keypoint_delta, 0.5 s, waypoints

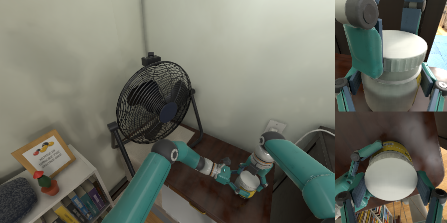R 351 583 326, 0 100 0, 54 0 -84, 75. L 357 627 325, 90 9 -44, -44 0 -90, 79. Camera 695, 0 57 82, 100 0 0

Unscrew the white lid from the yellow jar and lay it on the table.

R500488500506499492495499507 L500499500503500508495500491
